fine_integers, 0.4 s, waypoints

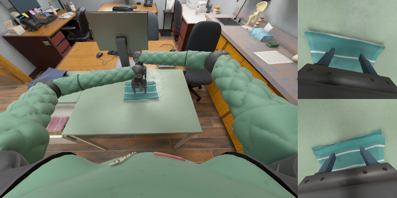R 817 77 878, 0 0 -100, 1 -100 0, 76. L 657 73 877, 0 0 -100, -2 100 0, 76. Base. Head 0 54. Camera 139 2 1514, 57 0 -82, 0 -100 0
81733,7664,87771,-31378,-134,-71,7605,65728,7283,87710,-256,31409,-45,7566,0,0,0,-16,9486

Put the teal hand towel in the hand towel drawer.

81092,8132,82187,-31412,-1359,21,7605,65312,6733,82236,-1248,31362,9,7566,0,-1,-2,-18,9485
